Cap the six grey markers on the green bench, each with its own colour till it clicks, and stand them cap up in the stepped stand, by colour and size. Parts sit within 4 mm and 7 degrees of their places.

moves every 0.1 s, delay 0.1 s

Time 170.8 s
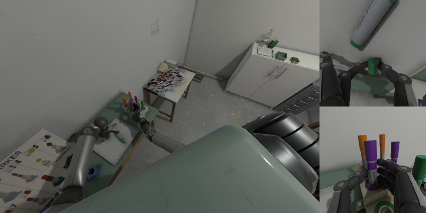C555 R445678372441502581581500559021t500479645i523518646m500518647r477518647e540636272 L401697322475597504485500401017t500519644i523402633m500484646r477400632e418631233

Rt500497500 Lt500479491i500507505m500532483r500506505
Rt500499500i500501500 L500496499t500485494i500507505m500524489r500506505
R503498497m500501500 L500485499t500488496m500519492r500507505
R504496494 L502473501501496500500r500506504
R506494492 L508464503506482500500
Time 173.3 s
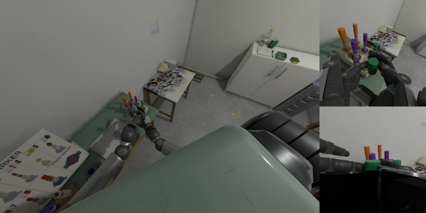C555 R456668357441501580580500559029t500475645i523522646m500522647r477522647e558638258 L461661351503544590600492501017t500518644i523413641m500484646r477422645e418633220

R496497503 Lt500474487m500540475
L505501497
hold
Rt500502500i500499501m500499500r500499500 L504501497
Rt500503499i500499500m500498499r500498499 L501500499e497499502
Rt500507498i500497499m500495499r500496499 L498499500
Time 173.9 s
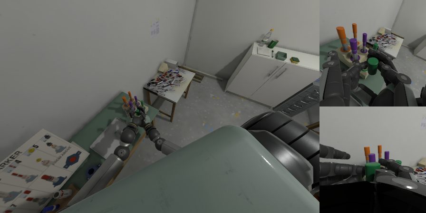C555 R456668357440499580580500560028t500476645i523522647m500522647r477522647e557638259 L461662351504542590600490500017t500518644i523413641m500484646r477422645e418633219

Rt500501500i500499500m500499500r500499500 L493496499
L489492498
L486488497t500477489m500536479
Rm500501500r500501500 L486487497t500483493i500499500m500529486r500503501
L486488496t500489496m500520492
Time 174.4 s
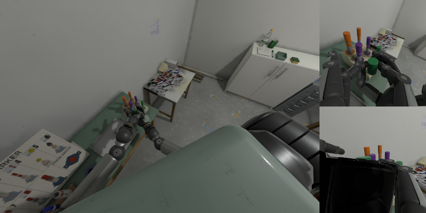C555 R455668358441501581581500559024t500478645i523521647m500520647r477520647e556638259 L455658351504542591600491500017t500518644i523413641m500484646r477422645e414632218

R502499499499500499500 L486488494r500502501
R506499501497499496500 L482488489i500501500r500499500
R510498502494498493500 L478487484500501501500i500502501e476488485
R510498500490497488500 L470485479501502500500e467482479
R508498498488496484500 L464484475501503499500i500504502r500499499e462477473
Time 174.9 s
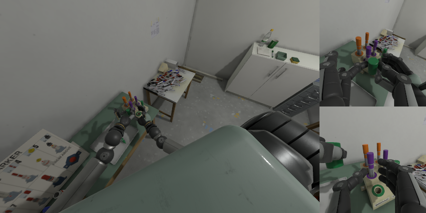C555 R458668359440512579579498561025t500478645i523521647m500521647r477521647e560638259 L445652345504542591600492499018t500519644i523415642m500483646r477423646e405628213

R505499495489494481500 L465487472500504499500e463473471
R502499492490493479500 L468489471500504500500e465469471
R499500490491491478500e506498520 L472492470501505500500i500503501
R497500489492488476500 L475494468501506499500
R495501487494485473500 L478496467501506499500t500486495i500503501m500522490
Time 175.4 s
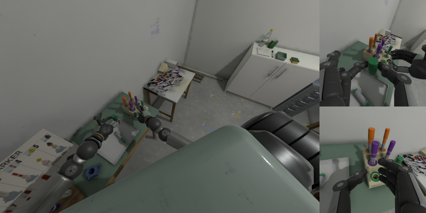C555 R459669355442549565566482573025t500478645i523521647m500521647r477521647e568636266 L427646330512541590599491491018t500519644i523419644m500483646r477423645e386613197

R492501484496481471500 L480498466501506499500t500488495i500503501m500520491
R490502482498476471500 L481501463501507499500
R489503482501473472500 L483504461501508499500
R489504483503472475500 L485507458502510498500
R488504483503470478500 L487511455502511498500
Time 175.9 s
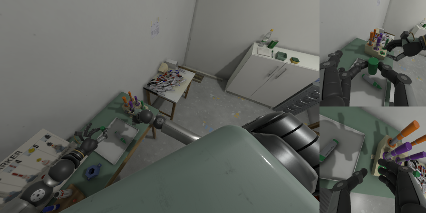C555 R454671345454579541514460591025t500478645i523521647m500521647r477521647e562635280 L416646310526539589597489477018t500519644i523422645m500484646r477423645e374591182

R487504483504467480500 L490516456503511498500t500485494m500524489
R486503482506464480500 L493520460503511498500t500482493m500528486
R485505481507460481500 L496521473502508499500t500479491m500532483
R483506481508456482500 L499518486501505500500t500481492m500529485
R483506481509454484500 L502509495501503500500t500487495i500502501m500521491r500502501
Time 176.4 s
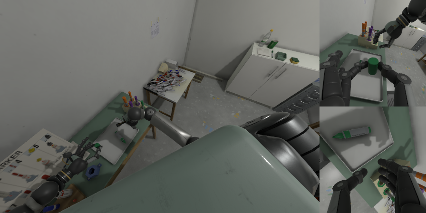C555 R446674336465591524440459568025t500478645i523521647m500521647r477521647e545635284 L412656291542534584591488459017t500519644i523423645m500484646r477423645e370577176

R483506482509453486500e471490517 L502502499t500488496i500501501m500520492r500501501
R483507482509453489500
R482508482510452490500 L501499500499500500500i500499500r500499500
R482508482510453491500
R482508484510455493500
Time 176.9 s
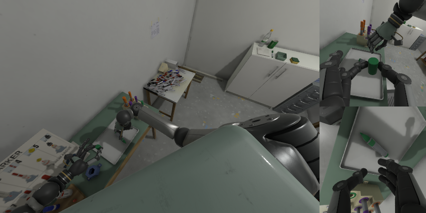C555 R435678325471595513405472485025t500478645i523521647m500521647r477521647e531629293 L412658290544534583590487458018t500519645i523423646m500484646r477423646e371578176

R482509485509458495500 L502499499
R484510488508464496500
R488510492506475497500
R493508495503486499500
R497504497501493500500
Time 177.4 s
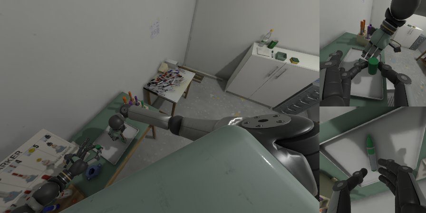C555 R427684319472596509432487427025t500478645i523521647m500521647r477521647e525621306 L412658290544534583590487458018t500519645i523422646m500484646r477423646e371578176

hold
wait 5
L502499500
hold
hold
R502500499500500499500
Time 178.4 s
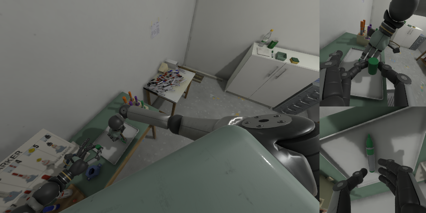C555 R426685319472596508435487425025t500478645i523521647m500521647r477521647e524620307 L412658290544534583590487458018t500519645i523422646m500484646r477423646e371578176

R503506496498500494500
R504513494495500489500
R503516494495500489500
R503515496496500491500
R503513498498500495500
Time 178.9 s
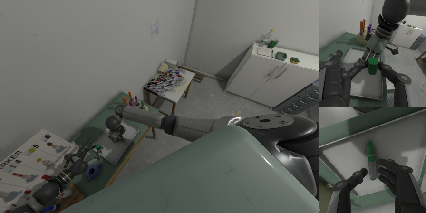C555 R427690317484599503434491425025t500478645i523521647m500521647r477521647e515617305 L412658290544534583590487458018t500519645i523422646m500484646r477423646e371578176

R502510500 L502499500
R502508500500500500500
R502506499
R501504499
R501503499
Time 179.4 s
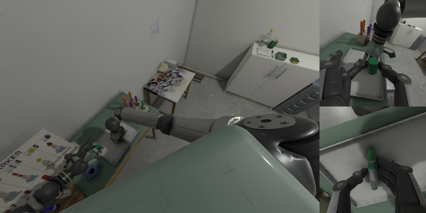C555 R428696316489599501434493426025t500478645i523521647m500521647r477521647e512615304 L412658290544534583590487458018t500519645i523422646m500484646r477423646e371578176

hold
hold
Rt500503500i500496500m500497500r500497500
Rt500504500i500495500m500495500r500493500
Ri500495500r500495500
Rt500504500i500495500m500495500r500495500
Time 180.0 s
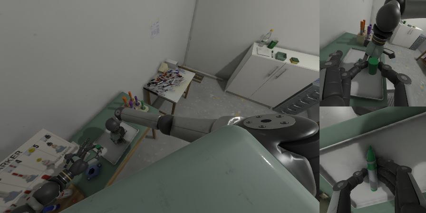C555 R428696316489599501434493426022t500479645i523518647m500519647r477519647e512615304 L412658290544534583590487458018t500519645i523422646m500484646r477423646e371578176

Rt500499500i500495500m500495500r500499500
Rt500505498i500497499m500498499r500497499
Rt500516494i500493497m500493497r500492497
Rt500527488i500488495m500488495r500487495
R502494499t500528486i500486494m500486494r500485494
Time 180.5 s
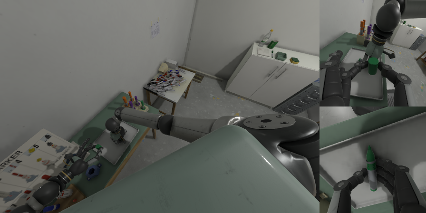C555 R428696316489599501434493426017t500481644i523515647m500516647r477515646e512615304 L412658290544534583590487458018t500519645i523422646m500484646r477423646e371578176

R502484499t500527486i500485494m500485494r500484494
R503480497502501503500
R506485494504502507500
R508491492505503509500
R509493493505504511500
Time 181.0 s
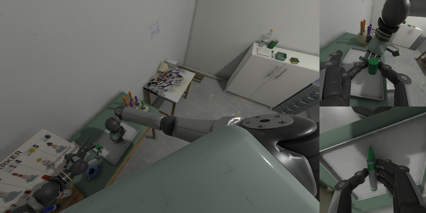C555 R429690315484599504433492426015t500483644i523515646m500516646r477515646e518619304 L413658290544534583590487458018t500519645i523422646m500484646r477423646e371578176

R509493494505505513500
R510493495505506514500
R510493496505507515500
R509494497504508515500
R509495498503509515500
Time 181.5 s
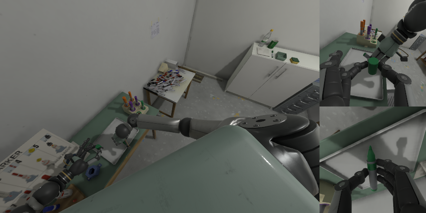C555 R432686312462591516428482433015t500483644i523515646m500516646r477515646e540625306 L412658290544534583590487458018t500519645i523422646m500484646r477423646e371578176

R508495499502509515500
R508495500500510515500
R508495502499511515500
R509495503497513517500
R510495503495516520500
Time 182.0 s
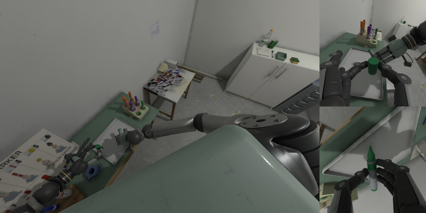C555 R436684312443578527424463446015t500483644i523515646m500516646r477515646e557622311 L412658290544534583590487458018t500519645i523422646m500484646r477423646e371578176

R511495505490519524500
R512495507484524530500
R513494510478527534500 L504498505
R512495511473527534500e520511471 L510496516
R510497513468525534500e515509474 L516494530
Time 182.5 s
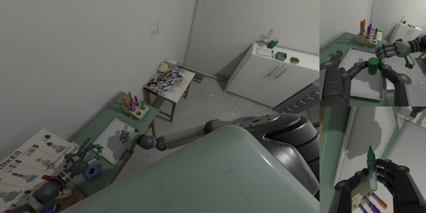C555 R441681316424553538440421491015t500483644i523515646m500516646r477515646e571626301 L412658291544534583590487458018t500519645i523422646m500484646r477423646e371579176

R508497513465523533500e511507475 L521493542
R507498513462521532500e508506477 L524493548
R506499514461519531500e504506480 L525494548499500500500t500485494m500524489
R504500514459517530500 L525495548t500482493m500528486
R503501516457516529500 L526497548t500479491m500532483e512533539
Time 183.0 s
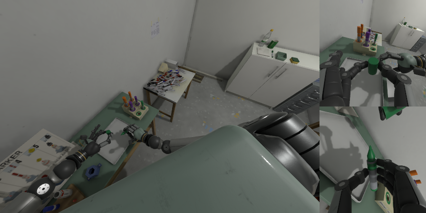C555 R445679324416532544504422563015t500483644i523515646m500515646r477515646e577630288 L423655313544534583590487458018t500519645i523422646m500484646r477423646e376597186

R501502517458515527500 L525501545t500477489m500535480
R499503518459514525500 L525504543t500474487m500538476
R498505516467510520500 L520509532t500473487m500540475
R497506513477507514500 L513513518
R498504507487504508500 L506512505t500476489m500537478
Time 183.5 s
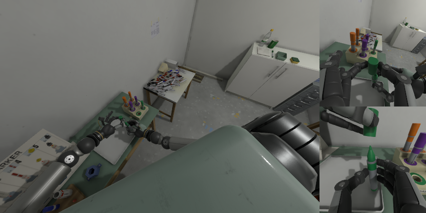C555 R444681333415525546546497589015t500483644i523515646m500516646r477515646e574633280 L436657337544535583590486458017t500518644i523422646m500484646r477423646e384613206

R499501502495502503500 L502505500t500482492i500502500m500530484r500502500
L501501499499500500500t500488496i500502501m500521491r500503501
Lt500489496m500520491r500502500
Lr500499500
R501499500 Li500499499
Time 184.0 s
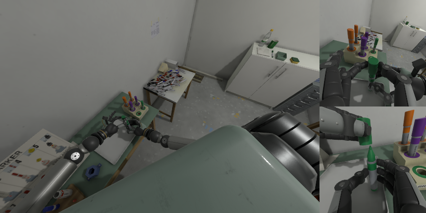C555 R444682335415524546550511586015t500483644i523515646m500516646r477515646e572634279 L438660339544535582590486458018t500519645i523424646m500484646r477425646e386615208

hold
hold
hold
L500498498
hold
L501499499
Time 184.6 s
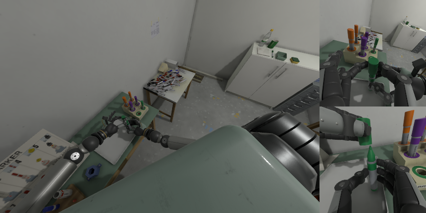C555 R444682335415524546550511586015t500483644i523515646m500516646r477515646e572634279 L437660338544536582590486458018t500519645i523423645m500484646r477423646e386615208

hold
hold
R501503499 L503503502501500502500
R501506498 L506506503501500503500
R501505498 L506506503501500502500
R502503499t500526487m500484493 L504503502
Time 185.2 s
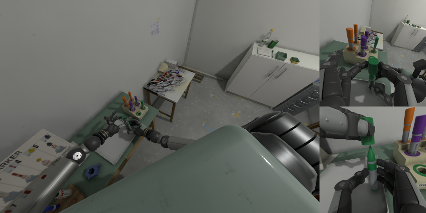C555 R444684335415524546550511586015t500483644i523515646m500516646r477515646e571634278 L439662339543536583590489458018t500519645i523423645m500484646r477423646e387616209

L502502500
R501502499 L501502499
hold
hold
hold
L500501499
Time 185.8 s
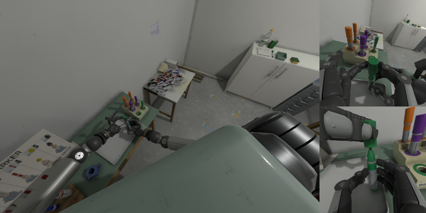C555 R443684335415524546550511586015t500483644i523515646m500515646r477515646e570634278 L439663340543536583590489458018t500519645i523423645m500484646r477423646e388617209

L500503499
L501505499
L501505498
L501504498
L501505498
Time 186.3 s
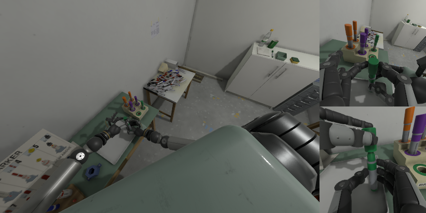C555 R443684335415524546550511586015t500483644i523515646m500515646r477515646e570634278 L439666339543536583590489458018t500519645i523423645m500484646r477423646e388617209

L501505499
hold
hold
L501499499
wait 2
L501501499
L501504499
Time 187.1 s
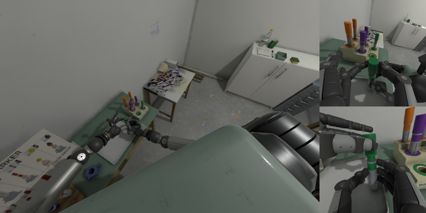C555 R443684335415524546550511586015t500483644i523515646m500515646r477515646e570634278 L439667339543536583590489458018t500519645i523423645m500484646r477423646e389618209

L502508498
L502511498
L502511498
L501510497t500486494i500499500m500521490r500499499
L501512496t500483493m500525488
